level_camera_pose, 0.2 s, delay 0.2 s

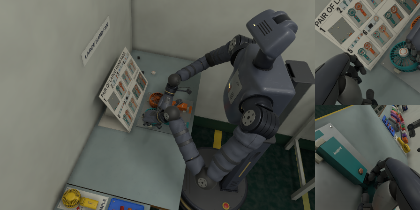R 101 1134 878, -21 98 0, -21 -4 -98, 17, tips 17 24 106, 17 70 109, 6 43 74, -10 40 66, -21 39 59. L 30 1032 737, -3 100 2, 82 3 -57, 21, tips 17 -22 107, 17 -72 108, 6 -43 74, -10 -40 66, -21 -39 60. Base. Camera 1169, 4 76 64, 100 -6 0
R525784469479598500479496402017t500500500i500500500m500500500r500500500l500500500 L508758434497600502582503443021t500500500i500500500m500500500r500500500l500500500 B500500500

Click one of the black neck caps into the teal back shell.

R525783469479598501479497402007t501505499i501494497m500500499r500500499l500500499 L507758434497600502582503443021t499500499l501500500
